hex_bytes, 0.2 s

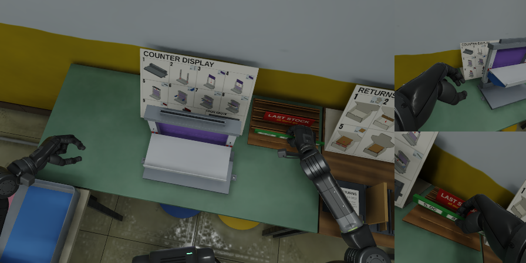R 364 1077 408, -12 96 27, 22 -24 95, 3, tips 15 39 124, 23 57 126, 6 57 125, -10 43 56, -22 42 51. L -354 928 296, 65 75 11, -12 24 -96, 19, tips 15 -30 124, 24 -63 125, 6 -64 125, -10 -40 66, -21 -39 59. Base. Camera 1163, 2 93 37, 100 -2 0

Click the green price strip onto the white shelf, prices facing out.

826791737800800800FFF800800800800800800800800800800800800800800800800800800800800800CD6800800800800800800800800800800800800800800800800800800
